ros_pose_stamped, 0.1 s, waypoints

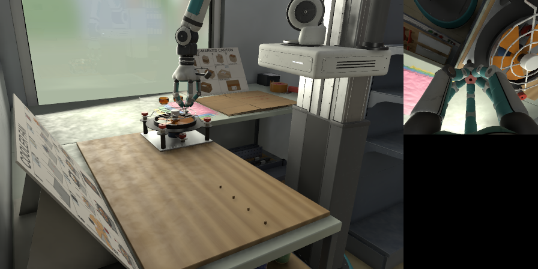R 405 -227 939, 4 5 -100, 96 -29 2, 19, tips 0 -17 146, 16 -5 146, 10 15 146, -10 14 146, -17 -6 146. Base. Camera 782 948 1243, -33 -88 -33, -94 35 1
pose: {position: {x: 0.4054, y: -0.2273, z: 0.9386}, orientation: {x: -0.802, y: -0.596, z: -0.029, w: 0.007}}
gripper: {position: 0.0187}
thumb: {thumb_x: 0.0000, thumb_y: -0.0167, thumb_z: 0.1464}
index: {index_x: 0.0163, index_y: -0.0049, index_z: 0.1458}
middle: {middle_x: 0.0100, middle_y: 0.0146, middle_z: 0.1465}
ring: {ring_x: -0.0103, ring_y: 0.0143, ring_z: 0.1461}
little: {little_x: -0.0172, little_y: -0.0055, little_z: 0.1463}
base: {forward: 0.0000, left: 0.0000, turn_left: 0.000}

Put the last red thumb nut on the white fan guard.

pose: {position: {x: 0.4063, y: -0.2273, z: 0.9378}, orientation: {x: -0.806, y: -0.592, z: -0.029, w: 0.005}}
gripper: {position: 0.0038}
thumb: {thumb_x: 0.0000, thumb_y: -0.0078, thumb_z: 0.1416}
index: {index_x: 0.0055, index_y: -0.0019, index_z: 0.1402}
middle: {middle_x: 0.0004, middle_y: 0.0053, middle_z: 0.1395}
ring: {ring_x: -0.0029, ring_y: 0.0040, ring_z: 0.1391}
little: {little_x: -0.0053, little_y: -0.0019, little_z: 0.1394}
base: {forward: -0.0001, left: 0.0002, turn_left: 0.000}
